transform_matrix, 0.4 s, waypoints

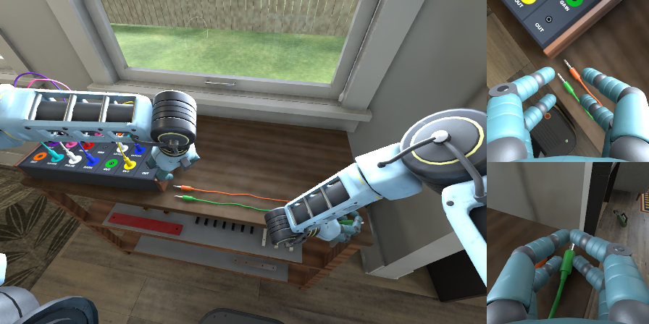R 419 -225 36, 39 -86 -34, -91 -41 0, 0, tips 19 -4 131, 19 9 131, -19 13 132, -19 -14 131. L 425 246 154, 28 37 -89, 79 -61 0, 29, tips 18 23 131, 19 -22 131, -19 -23 131, -19 23 131. Base. Camera 131 15 538, 66 12 -75, 18 -98 0
right matrix: 0.137 -0.910 0.391 0.419 -0.311 -0.414 -0.856 -0.225 0.941 -0.004 -0.339 0.036; gripper: 0.000; thumb: 0.019 -0.004 0.131; index: 0.019 0.009 0.131; middle: -0.019 0.013 0.132; ring: -0.019 -0.014 0.131
left matrix: 0.541 0.793 0.281 0.425 0.701 -0.609 0.371 0.246 0.465 -0.003 -0.885 0.154; gripper: 0.029; thumb: 0.018 0.023 0.131; index: 0.019 -0.022 0.131; middle: -0.019 -0.023 0.131; ring: -0.019 0.023 0.131
base: 0.000 0.000 0.000

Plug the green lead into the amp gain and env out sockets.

right matrix: 0.138 -0.910 0.390 0.418 -0.309 -0.414 -0.857 -0.225 0.941 -0.003 -0.338 0.039; gripper: 0.005; thumb: 0.019 -0.013 0.131; index: 0.019 0.019 0.131; middle: -0.019 0.008 0.131; ring: -0.019 -0.008 0.130
left index: 0.019 -0.023 0.131; middle: -0.019 -0.022 0.131
